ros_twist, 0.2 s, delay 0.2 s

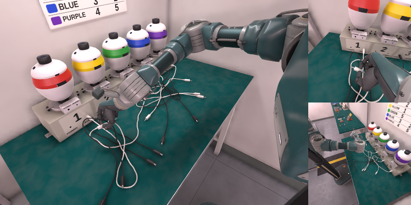R 577 3 89, 14 42 -89, 89 -46 -7, 0, tips 18 38 106, 19 59 108, 6 45 62, -10 43 56, -22 42 51. Base. Camera 221 305 538, 34 -70 -62, -91 -41 -3

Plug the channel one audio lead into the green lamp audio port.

twist: {linear: {x: -0.025, y: -0.219, z: 0.026}, angular: {x: 0.18, y: 0.17, z: -1.06}}
gripper: {position: 0.000}
thumb: {thumb_x: 0.000, thumb_y: 0.000, thumb_z: 0.000}
index: {index_x: 0.000, index_y: 0.000, index_z: 0.000}
middle: {middle_x: 0.000, middle_y: 0.000, middle_z: 0.000}
ring: {ring_x: 0.000, ring_y: 0.000, ring_z: 0.000}
little: {little_x: 0.000, little_y: 0.000, little_z: 0.000}
cmd_vel: {linear: {x: 0.000, y: 0.000}, angular: {z: 0.00}}
